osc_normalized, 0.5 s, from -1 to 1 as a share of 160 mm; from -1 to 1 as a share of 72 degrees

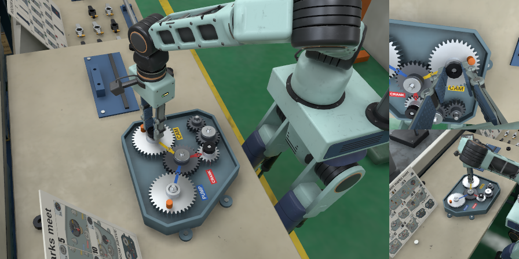R 439 -66 96, -1 0 -100, 36 -93 0, 31. Base. Camera 605 551 828, -27 -60 -75, -94 34 7

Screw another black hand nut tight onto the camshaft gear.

[0.003, 0.001, -0.001, -0.001, -0.008, -0.421, 0.35, 0.000, 0.000, 0.000]
